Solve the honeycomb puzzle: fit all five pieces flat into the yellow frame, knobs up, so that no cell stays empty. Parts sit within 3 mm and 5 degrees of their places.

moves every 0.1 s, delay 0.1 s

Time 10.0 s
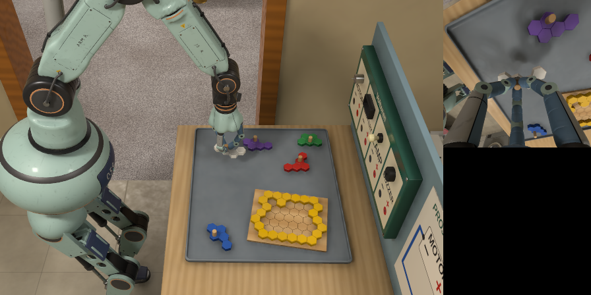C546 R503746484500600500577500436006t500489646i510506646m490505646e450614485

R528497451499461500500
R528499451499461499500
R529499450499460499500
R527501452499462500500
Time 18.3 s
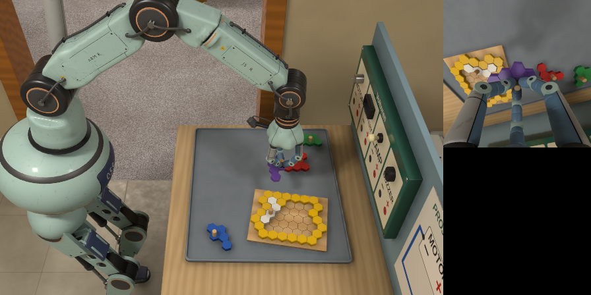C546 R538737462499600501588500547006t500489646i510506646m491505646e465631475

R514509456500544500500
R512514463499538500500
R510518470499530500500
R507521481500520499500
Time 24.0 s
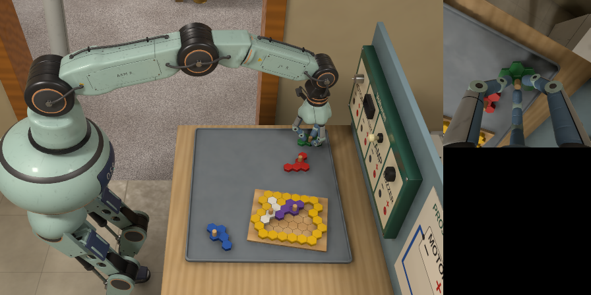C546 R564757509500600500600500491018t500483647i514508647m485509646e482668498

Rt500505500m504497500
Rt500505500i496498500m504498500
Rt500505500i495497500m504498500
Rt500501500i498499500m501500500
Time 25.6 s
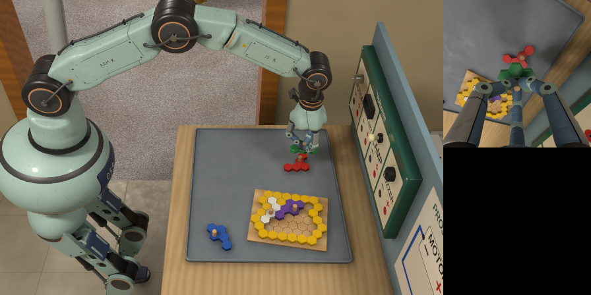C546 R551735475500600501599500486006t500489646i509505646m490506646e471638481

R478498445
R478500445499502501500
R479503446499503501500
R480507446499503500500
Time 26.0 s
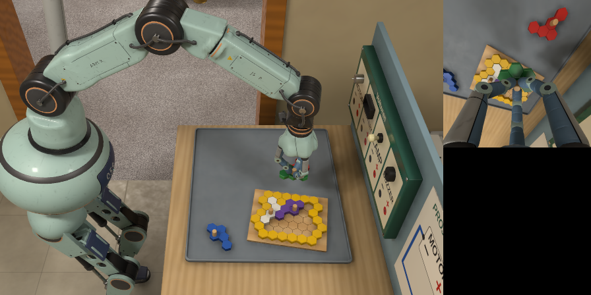C546 R540735448500600500598500482006t500489646i509505646m490506646e466633470

R479512447500503500500
R482519454500502500500
R486524463499502500500
R492525477
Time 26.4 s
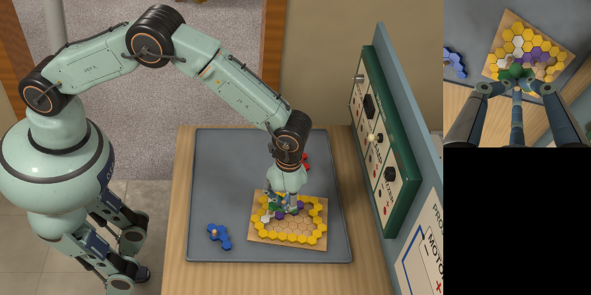C546 R533743431500600501598500479006t500489646i509505646m490506646e464636460

R496523491
R499516498
R500510500
R500504500
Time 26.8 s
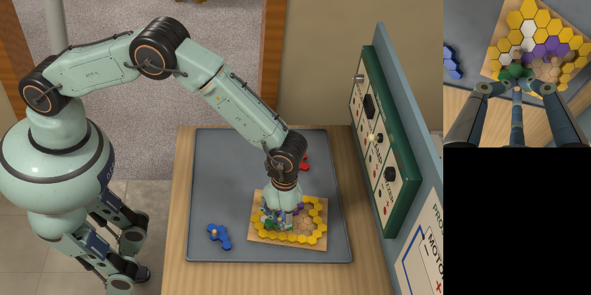C546 R532750428500600500598500478006t500489646i509505646m490506646e466639458

R500502500
hold
hold
hold
R500503502500501500500
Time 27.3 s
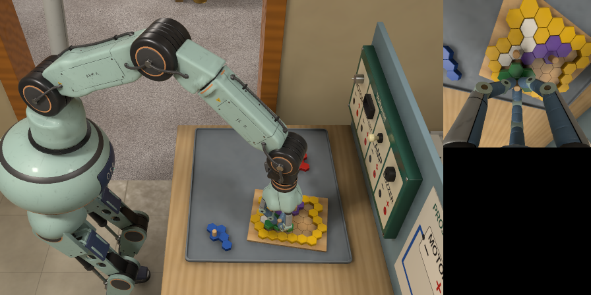C546 R532751428500600500598500478006t500489646i509505646m490506646e466640458

R499505502500501499500
R499507501500501499500
R500508500
R501508500
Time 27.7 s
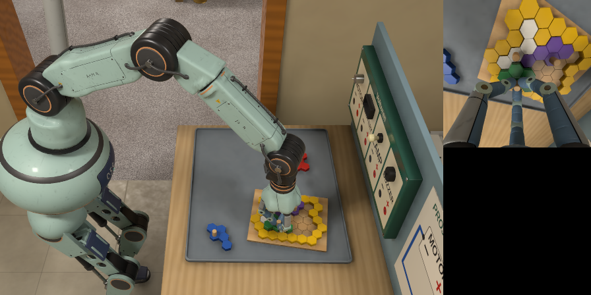C546 R532754429501600500597499477006t500490646i509505646m490506646e466641458

R500507500t500511495i484492490m515490490
R500504500
R500502500
hold
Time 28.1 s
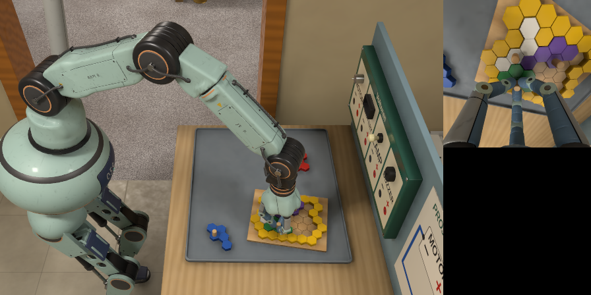C546 R532755429501600500597499477007t500489646i510506646m489506646e467642458

hold
R500500500t500506497i492496495m508495495
Rt500499500i499500500m501500500
Rt500498500i502501500m498501500
Rt500496500i503502500m496502500
Rt500492500i508504500m493504500
Rt500491500i508505500
Rt500491500i506503500m497502500
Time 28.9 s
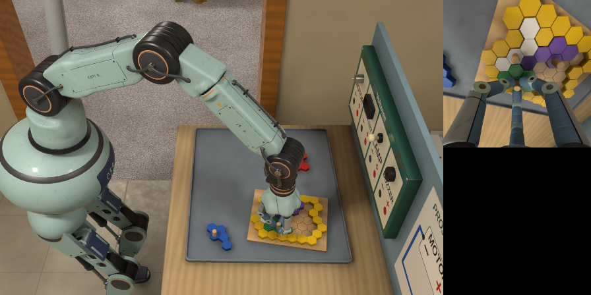C546 R532755429501600500597499477017t500484646i514508646m484509646e467642458

R500499500i502501500
R499494500t500496501
R497488500500502500500t500500501
R488485499500509500500t500503500
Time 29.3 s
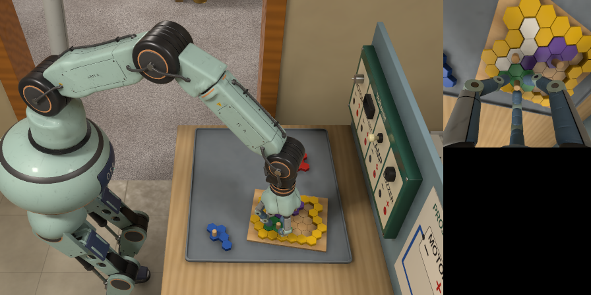C546 R531753429501600500597499476027t500476647i518510646m482510646e466640458

R477485498501518500500t500501500i502501500m498501500
R465487496501527500500
R455491494501534501500t500499500
R448495494501538501500
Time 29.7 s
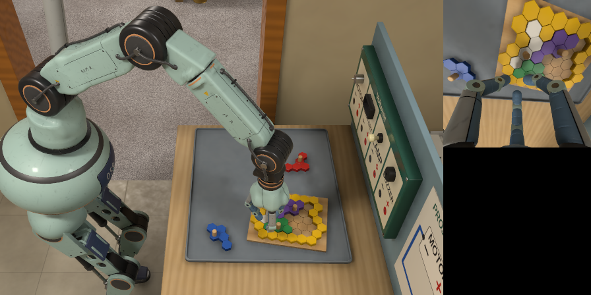C546 R520748427502600500585499447028t500478647i519511646m481511646e458628458

R446498494500540501500
R452501495500536501500
R461504496501530501500
R472506497501521501500
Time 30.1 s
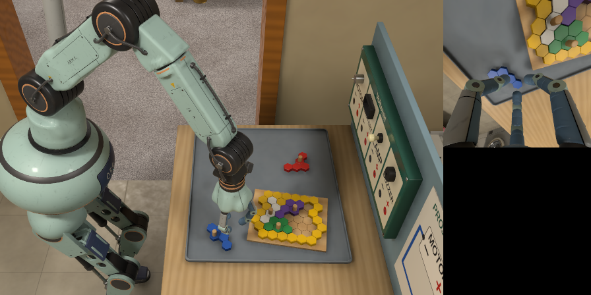C546 R498747425501600500544499410029t500477647i519511647m481511646e448619457

R481507498500514501500
R490508499500508501500
R497507500
hold
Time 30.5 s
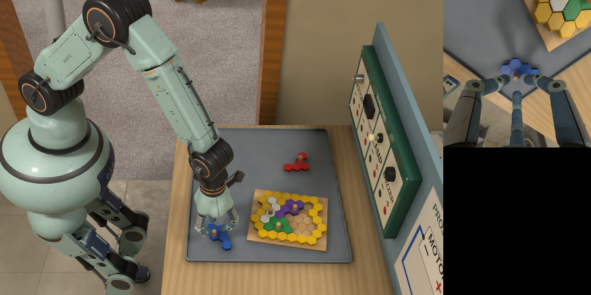C546 R491750425500600500526500403029t500477647i519511647m481511646e447619456

R500501500
hold
hold
R500504501
R500508501
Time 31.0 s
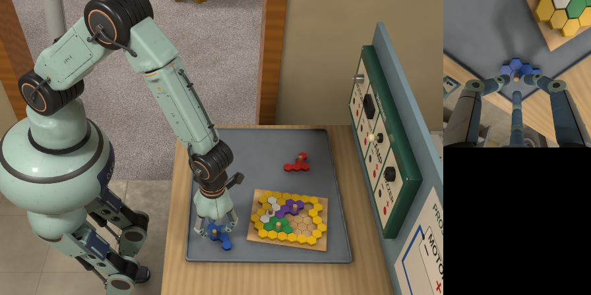C546 R490751425500600500526500403029t500477647i519511647m481511646e448620456

R499511501
R499512501500499500500t500505500i496498500m504498500
R500511501
R501507500t500505500i496498500m504498500
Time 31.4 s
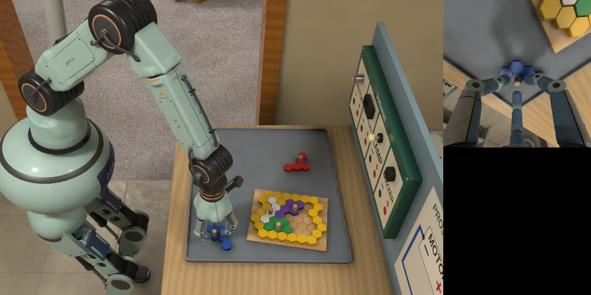C546 R490756425500600500527500404025t500479647i518510647m482510646e450622455

R500503500t500505500i496498500m504498500
Rt500505500i496498500m504498500
Rt500505500i496498500m504498500
Rt500505500i496497500m504497500
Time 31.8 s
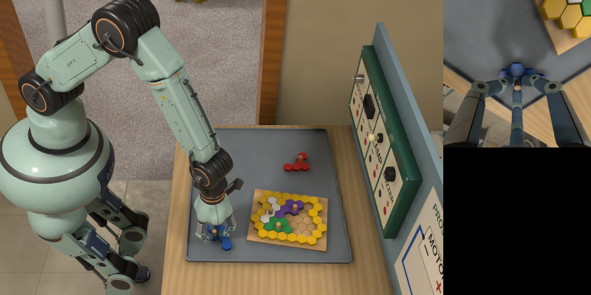C546 R490757425500600500527500404014t500486647i514508647m486508647e451623454

Rt500505500i496497500m504497500
Rt500505500i495497500m504497500
R500499500t500503499i496498498m503498498
R500494500t500507496i490494494m510495494
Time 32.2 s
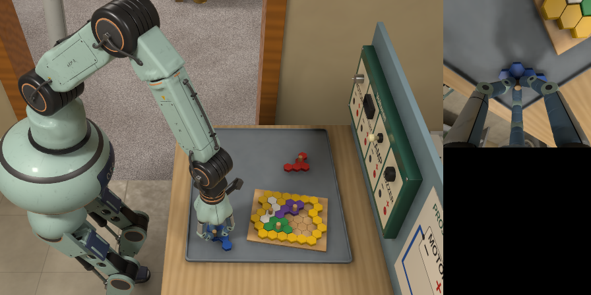C546 R490757425500600500527500404008t500489648i511507648m489506648e450623455

R502488500500497500500t500512492i484491489m515491489
R508481501500488500500t500513492i483490489m516491489
R515479502500478500500m516491490
R521482503500467500500i484491490
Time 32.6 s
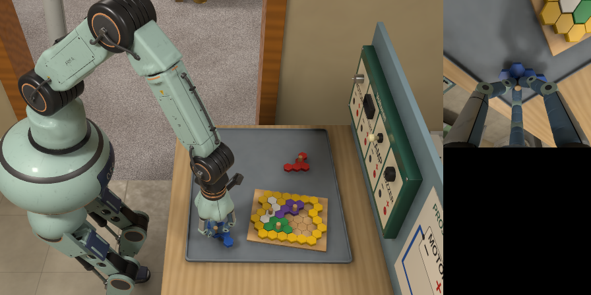C546 R493751425500600500539500408006t500490646i510506647m490505646e448620457

R527486503499457500500m515492491
R530491503499453500500
R530494503500453500500
R530495503500452500500
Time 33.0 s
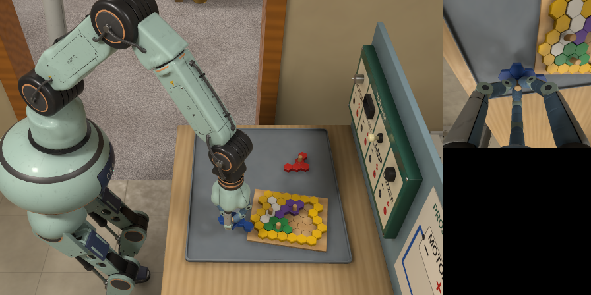C546 R504745427500600500586500449006t500490646i510506647m490505646e452622459

R530496503500452500500
R529497504500453500500
R530498504499453500500
R530499503499452499500
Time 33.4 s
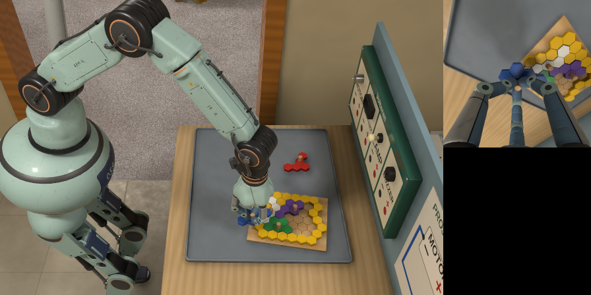C546 R517744428499600500598500519006t500490646i510506647m490505646e458628459

R530500503500452499500
R530500503500452500500
R530501504500452500500
R530502504500453499500
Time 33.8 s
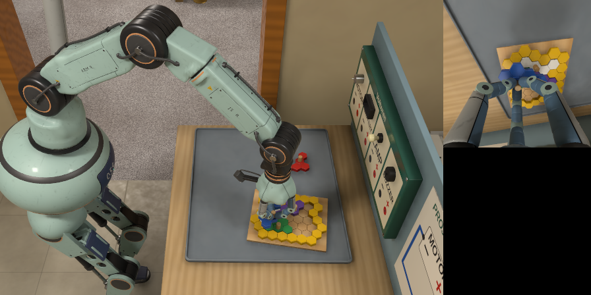C546 R533744430499600500553500585006t500490646i510506647m490505646e464637459

R529503503499453499500
R528505503499455499500
R525507503500459499500
R519510502500470499500
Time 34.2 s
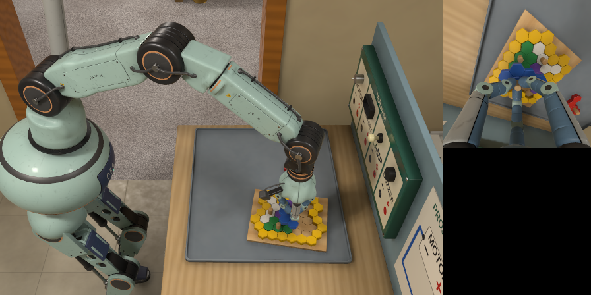C546 R543745431500600500496500600006t500490646i510506647m490505646e471648459

R513511501500480500500
R506509500500490500500
R502508500
R500505500
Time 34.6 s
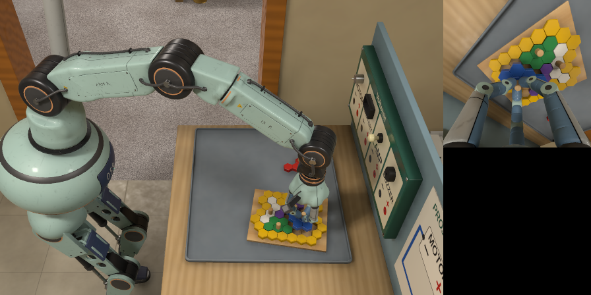C546 R548750431500600500470499595006t500490646i510506647m490505646e473654459

R500502500500500499500
R500500500
hold
Rt500511494i484491489m516493491
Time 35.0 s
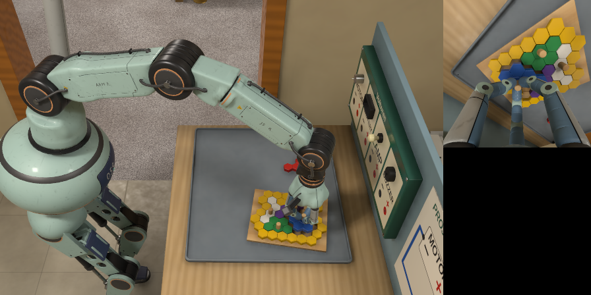C546 R548750431500600500470500595006t500490646i510506647m490505646e473653459

hold
R500501500499500501500
R501503499499500503500
R501506499499500505500
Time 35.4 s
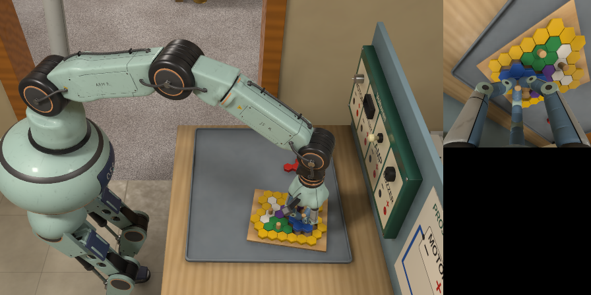C546 R548751431499600500470500595006t500490646i510506646m490506646e474655459

R501508499
R500509500
R499508500
R500507500
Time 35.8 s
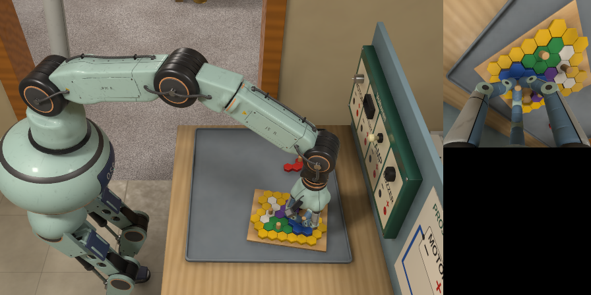C546 R548754431495600499470500595006t500490646i510506646m490506646e475659459

R500504500
R500502500
hold
hold
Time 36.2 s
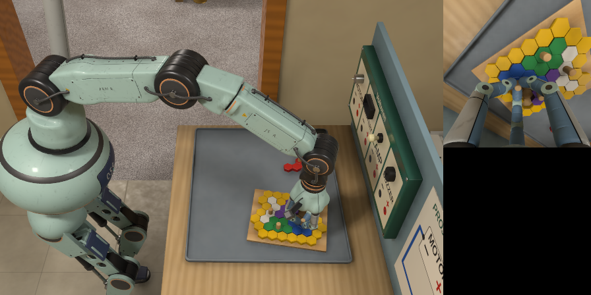C546 R548755431496600499470500595006t500490646i511506646m490506646e476660459

Rt500506497i491495495m508496496
R500500500t500501500i499500500m501500500
Rt500498500i502501500m498501500
Rt500496500i503502500m496502500
Rt500491500i506504500m493504500
Rt500490500i506504500m492504500
Rt500490500i504502500m495503500
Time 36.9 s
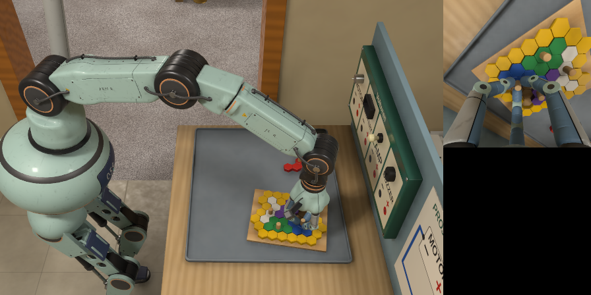C546 R548755431495600499470500595017t500485646i515509647m485509646e476660459

Rt500493500m498501500
R500495500t500495501
R500489502m501500501
R501483512500499500500t500502501
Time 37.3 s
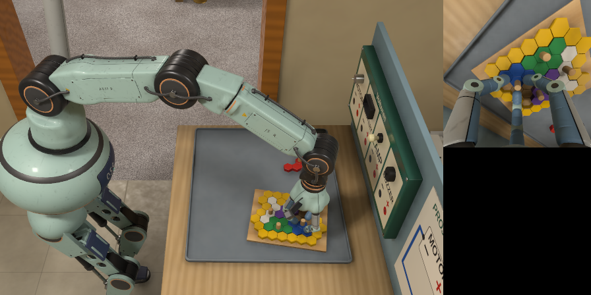C546 R548754431496600499470500595027t500476646i518510647m482510646e475658459

R502481524t500502500i502501500m499501500
R504482539500498499500
R504488550501497499500
R505492556501496499500
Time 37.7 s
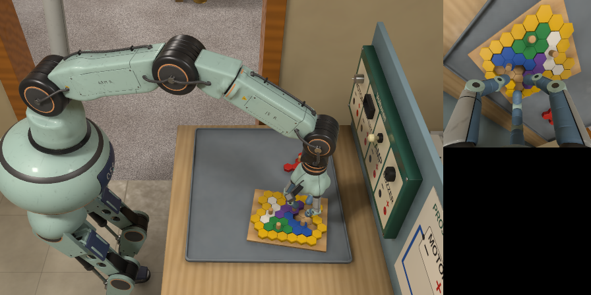C546 R550746444497600499467500594028t500477647i519511647m481511646e474650467

R505496558501496499500
R505498559501496499500
R505500557501497499500
R505503553501497499500
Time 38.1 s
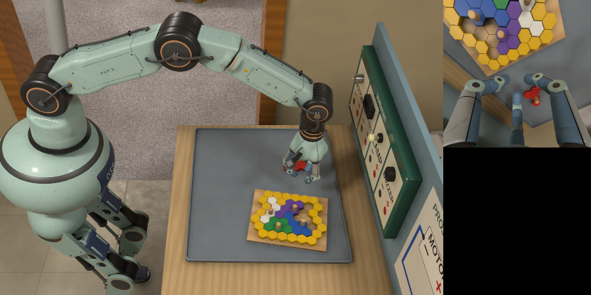C546 R552745472498600500461500592028t500477647i520511647m481511646e475646480

R504506548501497499500
R502510536500498499500
R502512523500499499500
R501510511
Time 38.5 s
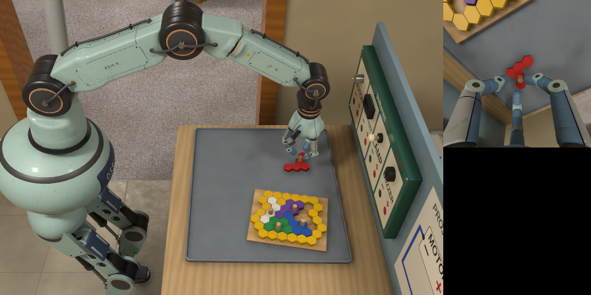C546 R554749488500600499458500591028t500477647i520511647m481511646e476648488

R500507503
R500504500
hold
hold
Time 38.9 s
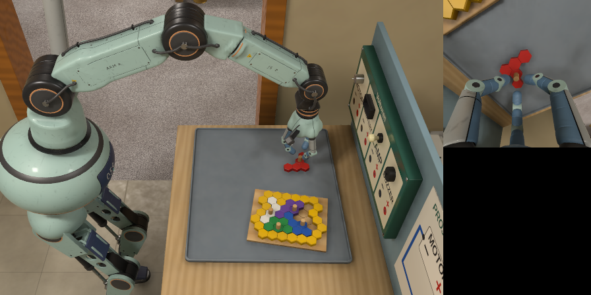C546 R554751489500600500458500591028t500477647i520511647m481511646e476649488

R500504498500499500500
R500509497
R501512498
R501513499t500505500i496498500m504498500
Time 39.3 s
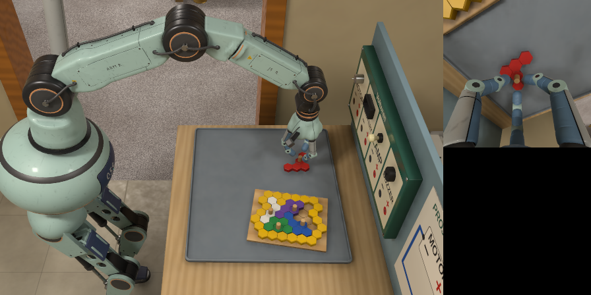C546 R554754488500600500457500590028t500477647i520511647m481511646e477651488

R500511500
R500507500t500505500i496498500
R500503500t500505500i495498500m504498500
Rt500505500i495498500m504498500
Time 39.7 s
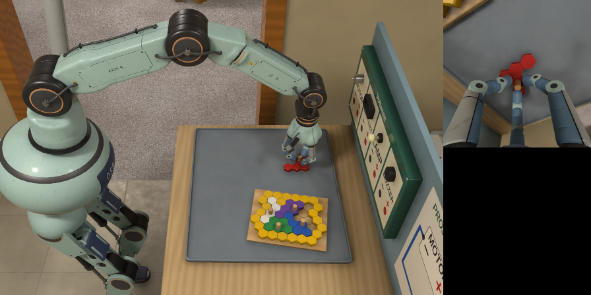C546 R554757488500600500457500590020t500483647i516509647m484509646e478653488

Rt500505500i495497500m504498500
Rt500505500i495497500m504497500
Rt500505500i495497500m504497500
Rt500505500i500500499m504497500
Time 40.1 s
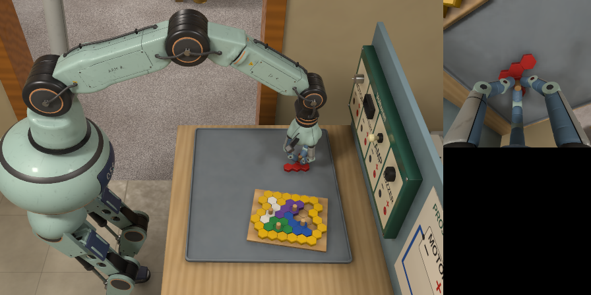C546 R554757488500600500457500590009t500488647i512507648m488507647e478653488

Rt500503498i495497497m504498498
R500496500t500506496i491495494m507496495
R500489500t500506496i490494495m508495494
R500477497500504500500t500509496i489493495m510493494
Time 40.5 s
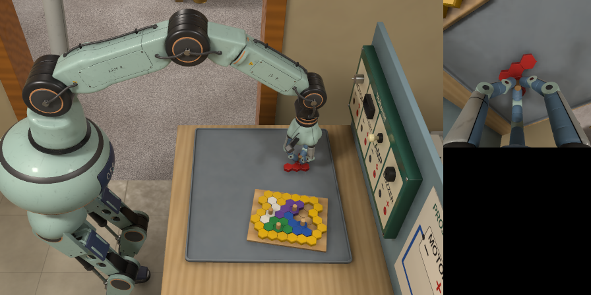C546 R554756488500600500457500590007t500489646i510506646m489507646e477651488

R500469492500510500500t500509496i488493494m511493494
R500468482501521500500t500510496i488493494m513493494
R499474474501532501500t500510495
R500480467500540501500t500511495i487493493m514493493
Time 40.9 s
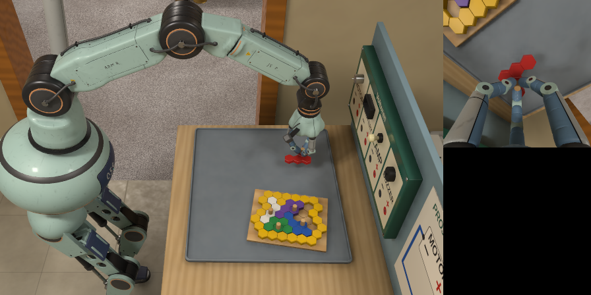C546 R554742481500600500487500599006t500490647i510506647m489506647e474645484

R500486465500543500500t500512494i485492491m515491491
R499491465500544500500t500513493i483491490m516490490
R498494465500544501500t500513493i483490489m517490489
R499497464500545501500
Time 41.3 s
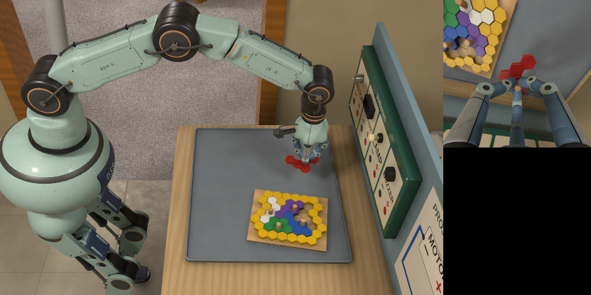C546 R553738468500600500543500590006t500490647i510506647m489506647e473644477

R500499464500545500500
R500501465500544500500
R499502465500544500500
R499506465500545500500
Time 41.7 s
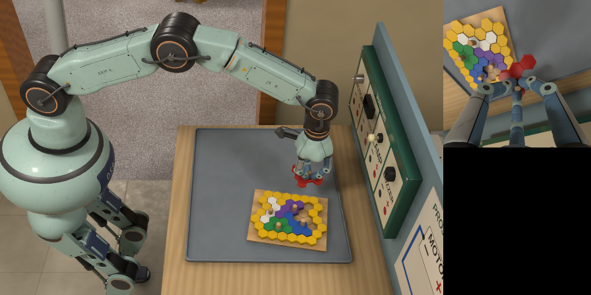C546 R553738450500600500594500535006t500490647i510506647m489506647e473647469

R499509466500543500500
R499514470500537500500
R500519476500530500500
R500521485500519500500
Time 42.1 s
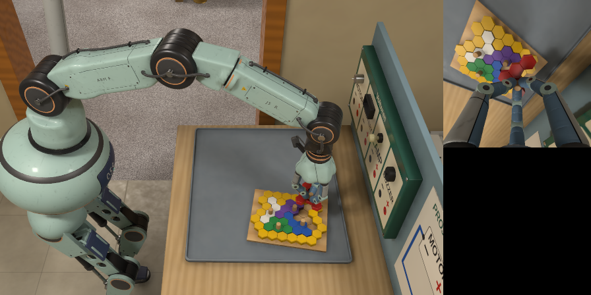C546 R552742438500600500599500484006t500490647i510506647m489506647e474653462

R500520493500509499500t500512493i485492491m516491490
R500514499500503499500t500510495i488494494m513493493
R500509500
R500504500
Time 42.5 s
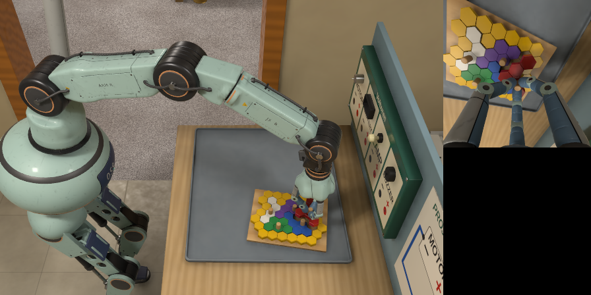C546 R552750435500600500596500471006t500490647i510506647m489506647e475657461

R500502500i487493493m513492492
hold
hold
hold
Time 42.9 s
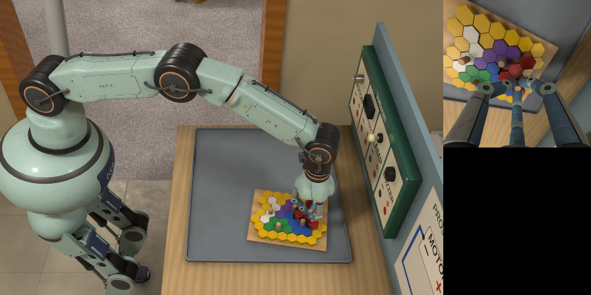C546 R553751435500600500596500471006t500490647i510506647m489506647e475657461

R499502501
R498504501500499499500
R499506500
R499507500501499500500
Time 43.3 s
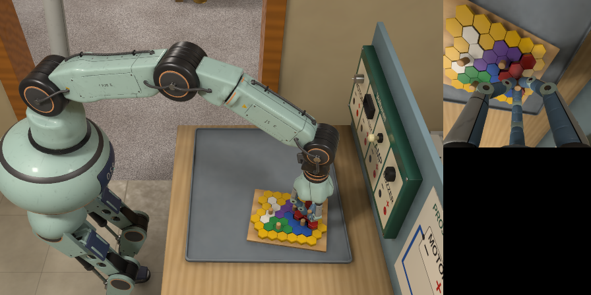C546 R552752436501600500596499472006t500490647i510506647m489506647e475657461

R500508500
R500507500500500500500
R500504500
R500502500
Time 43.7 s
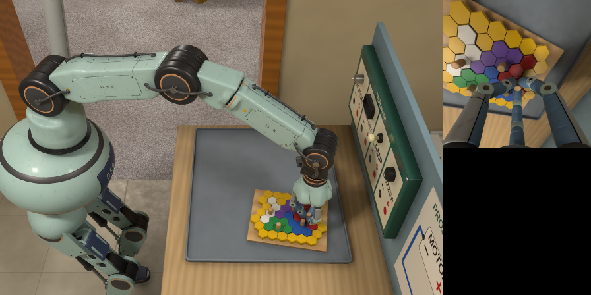C546 R552755436501600501596499472006t500490647i510506647m489506647e476658461

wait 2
R500500500t500505498i494497497m507496497
Rt500499500i499500500m501500500
Rt500498500i502501500m498501500
R500500500t500496500i504502500m496502500
Rt500491499i508504499m492504499
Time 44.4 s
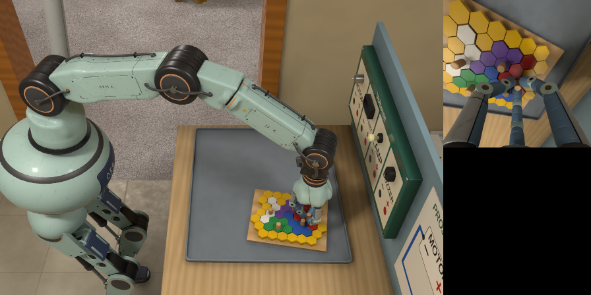C546 R552755436501600501596499472011t500488647i512507647m487507647e476658461

Rt500490499i507504499m492505499
Rt500494500i504503500m496502500
Ri501501500m499501500
R500496500m501499500
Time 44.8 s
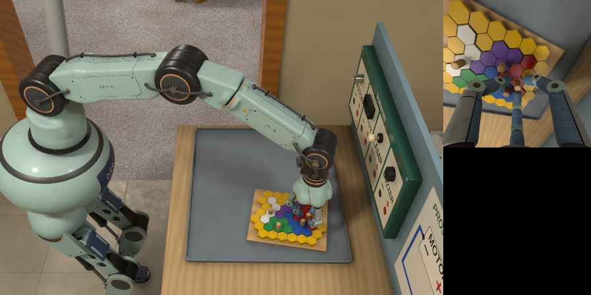C546 R552755436501600501596499472026t500479647i518511647m481511647e476658461

R501490500
R502480500499500498500
R502471499498500495500t500498500i502501500m499501500
R501463499496500489500t500486500i512507500m488507500
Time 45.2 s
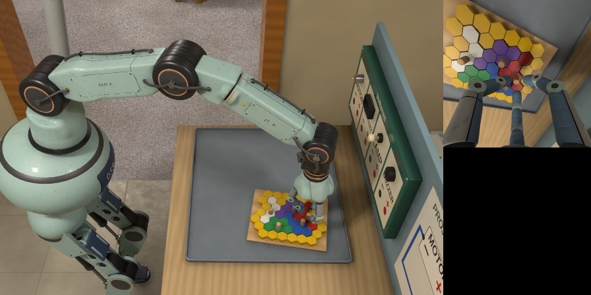C546 R553745435507600499596493472026t500478647i518511647m481510646e473652462

R499459500494500483500t500474500i523513500m478513500
R493460503492501479500m479512500
R485467505491501477500
R477470507491500476500
